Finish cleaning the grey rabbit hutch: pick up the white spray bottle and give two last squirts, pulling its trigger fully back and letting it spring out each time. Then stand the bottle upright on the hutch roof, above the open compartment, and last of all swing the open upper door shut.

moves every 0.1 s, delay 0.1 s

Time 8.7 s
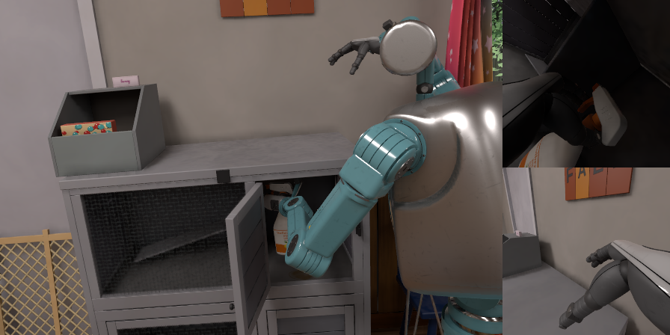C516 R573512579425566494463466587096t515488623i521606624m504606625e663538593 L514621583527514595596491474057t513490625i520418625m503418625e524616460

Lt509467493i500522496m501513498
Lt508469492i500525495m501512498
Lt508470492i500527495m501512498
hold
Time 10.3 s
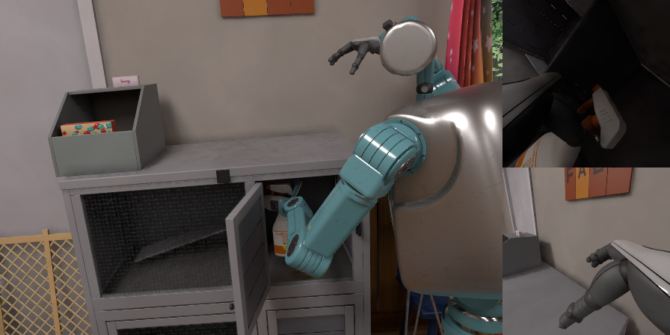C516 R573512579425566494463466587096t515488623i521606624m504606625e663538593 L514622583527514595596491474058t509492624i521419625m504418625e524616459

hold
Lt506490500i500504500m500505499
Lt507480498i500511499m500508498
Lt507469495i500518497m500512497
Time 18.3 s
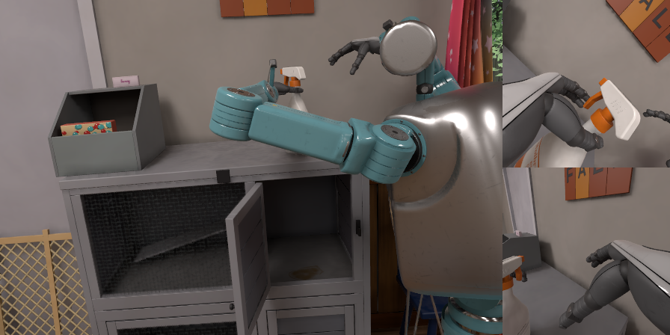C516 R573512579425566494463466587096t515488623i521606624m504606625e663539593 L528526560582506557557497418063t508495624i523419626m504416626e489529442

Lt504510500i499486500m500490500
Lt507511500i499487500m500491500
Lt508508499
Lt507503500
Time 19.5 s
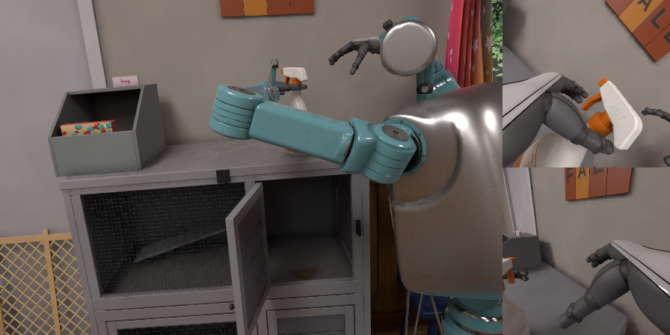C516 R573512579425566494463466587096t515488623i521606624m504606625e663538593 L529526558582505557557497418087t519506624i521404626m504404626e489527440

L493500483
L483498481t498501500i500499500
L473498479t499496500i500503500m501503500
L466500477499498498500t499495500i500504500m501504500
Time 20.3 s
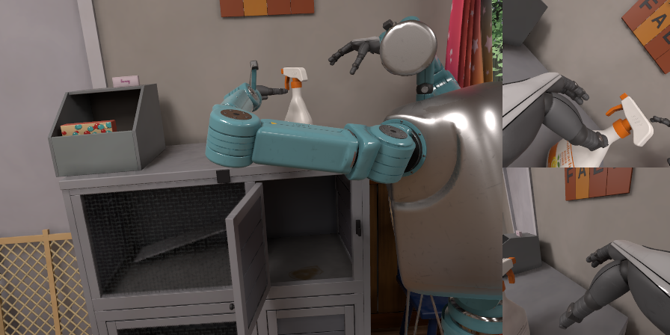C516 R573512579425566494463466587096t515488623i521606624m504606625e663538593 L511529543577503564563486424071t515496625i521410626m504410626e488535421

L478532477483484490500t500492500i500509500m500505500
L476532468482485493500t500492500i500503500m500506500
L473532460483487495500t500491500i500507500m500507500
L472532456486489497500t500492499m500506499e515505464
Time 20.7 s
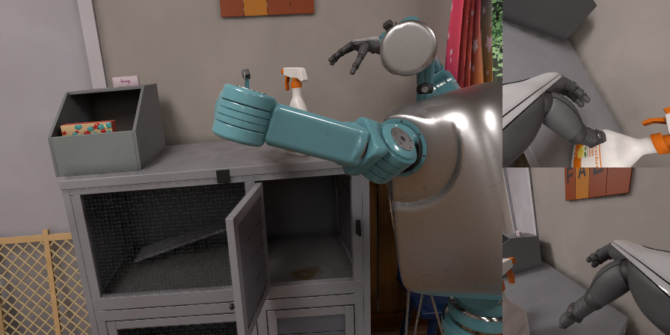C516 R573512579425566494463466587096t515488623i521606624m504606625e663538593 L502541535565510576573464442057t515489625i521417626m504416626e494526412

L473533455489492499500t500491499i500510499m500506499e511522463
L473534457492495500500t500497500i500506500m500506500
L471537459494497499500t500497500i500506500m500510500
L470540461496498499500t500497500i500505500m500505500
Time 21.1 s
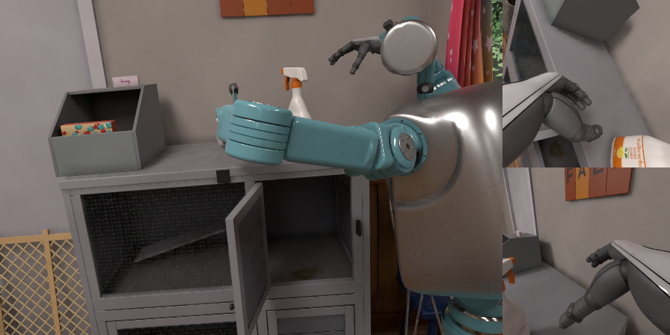C516 R573512579425566494463466587096t515488623i521606624m504606625e663538593 L490555517555520581578454458040t515480624i521426625m504425625e499534396

L470542465499500499500t500491500i500506500m500505500
L471545468501502499500t500491500i500506500m500505500
L473548472502505499500t500496500i500506500
L477551475503508500500t500496500i500506500m500505500e507537500
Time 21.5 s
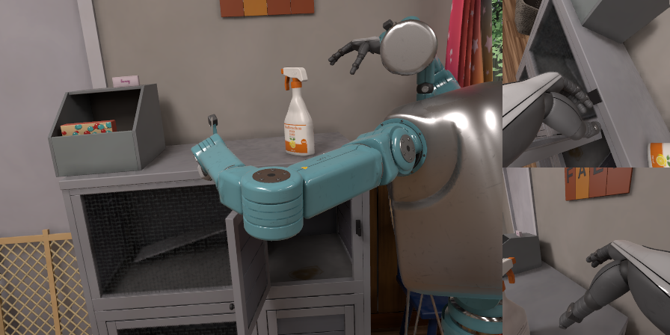C516 R573512579425566493463466587096t515488623i521606624m504606625e663538593 L477572502555521581578452460026t515473624i521432626m504432625e502560388

L484551479504512501500t500498499i500503499m500501499e505541507
L494550483504516501500t501489497i500507498m500503499
L508543488505518502500t500499500i500502500m500501500
L521533491506518503500t500493499i500506499m500503500
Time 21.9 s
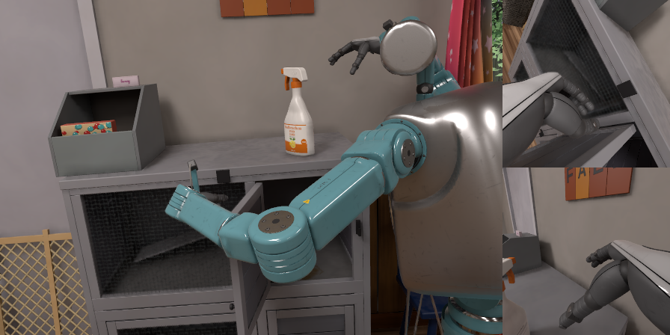C516 R573512579425566494463466587096t515488623i521606624m504606625e663538593 L471593492568516572570454445016t515468623i521439625m504436625e505577390

L532523494506516504500t501487496i500510497m500505498
L539514498506513506500t500501500i500499500m500501500
L546508502507509508500t499507502i500493502m500499501
L551505505508504510500
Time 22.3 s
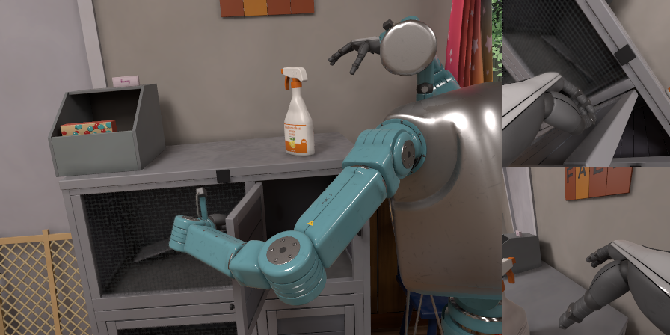C516 R573512579425566494463466587096t515488623i521606624m504606625e663538593 L485604489582515555557465425003t516460622i521444624m504440624e511590391

L553504510510499511500t499507502
L552504516511495511500t500502501e533516486
L549503522511492511500e533518490
L547503527512489511500e532520496
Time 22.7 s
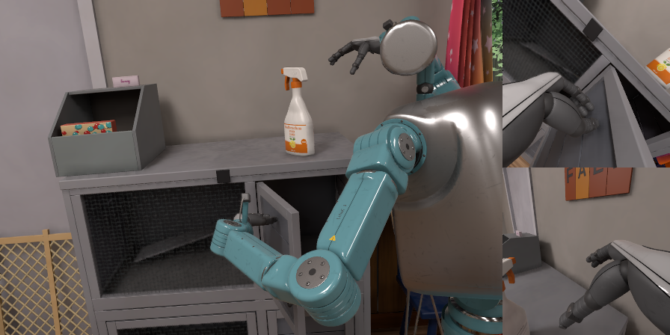C516 R573512579425566494463466587096t515488623i521606624m504606625e663538593 L505606493579519558561483423016t515469624i521438626m504438625e521595386

L542503532513486510500
L536503535513485509500
L529503535512485508500e521527516
L523502533511486506500e536538526
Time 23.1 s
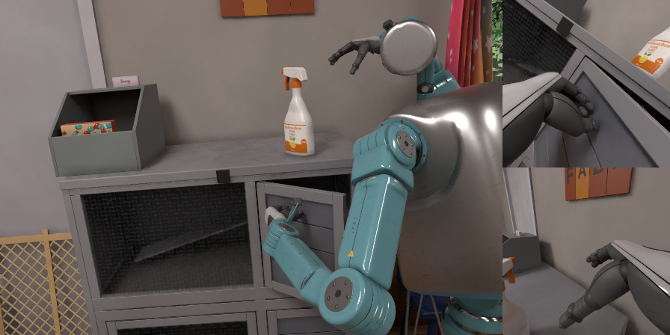C516 R573512579425566494463466587096t515488623i521606624m504606625e663538593 L522607506564518575575506434016t515469625i521438626m504438625e533603386

L517501529509488505500e550541532
L512501524506489504500e551534533
L508501520504490503500e545524530
L506502517503491502500e539517527
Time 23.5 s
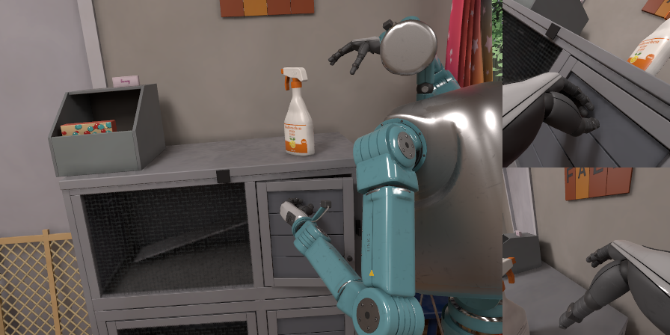C516 R573512579425566494463466587096t515488623i521606624m504606625e663538593 L530607519548511587585520451016t515469625i521438626m504438625e551618398

L504501513502493502500e531510521
L503501508502494502500i500501500e523505514
L502499499501496501500t500505500i500495500m500494500
L501498489t500506500i500492500m500493500
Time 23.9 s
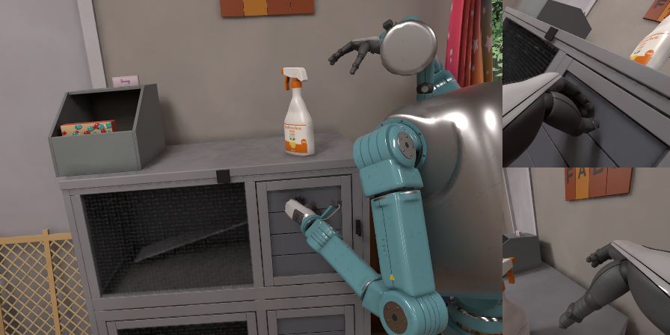C516 R573512579425566494463466587096t515488623i521606624m504606625e663538593 L531607525537508592589524462016t515469625i521438626m504438625e564623407

L499495477t500504500i500495500m500496500
L499494467501500500500t500507500i500493500m500493500
L499492464t500511500i500490500m500489500
L500492466t500516500i500485500m500484500
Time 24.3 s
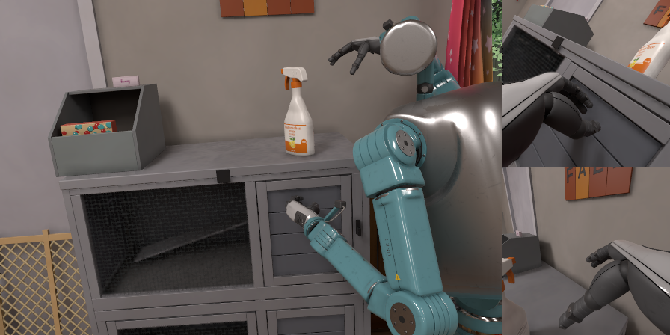C516 R573512579425566494463466587096t515488623i521606624m504606625e663538593 L531605514536508593590525463031t515476625i521430626m504430625e560615392

L500493473500500500500
L500495481
L500498490
L500499496
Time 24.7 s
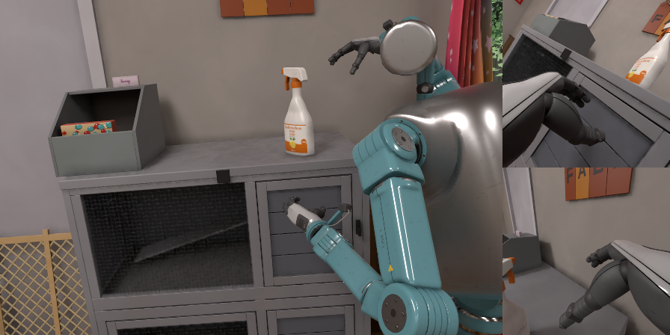C516 R573512579425566494463466587096t515488623i521606624m504606625e663538593 L531603504536508593590525463059t515490625i521417626m504416625e553605381

hold
hold
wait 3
L500501501
hold
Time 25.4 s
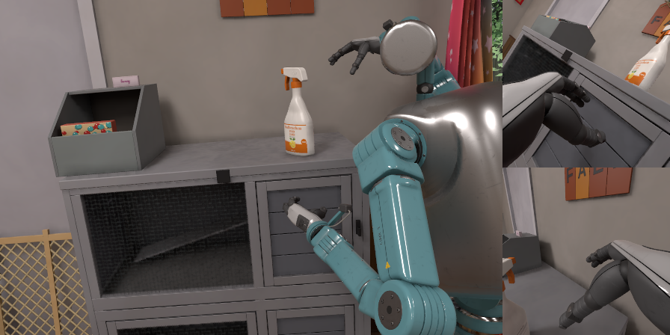C516 R573512579425566494463466587096t515488623i521606624m504606625e663538593 L531603504536508593590525463059t515490625i521416626m504416625e553605381

hold
hold
hold
hold
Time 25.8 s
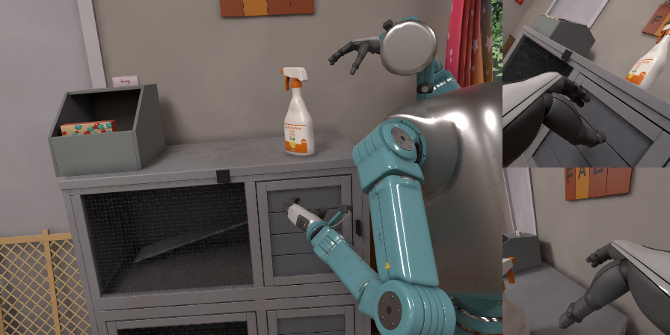C516 R573512579425566494463466587096t515488623i521606624m504606625e663538593 L531603504536508593590525463059t515490625i521416626m504416625e553605381

hold
hold
hold
hold
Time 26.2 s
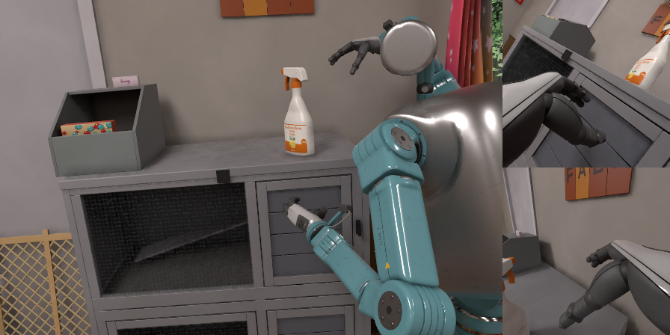C516 R573512579425566494463466587096t515488623i521606624m504606625e663538593 L531603504536508593590525463059t515490625i521416626m504416625e553605381

done
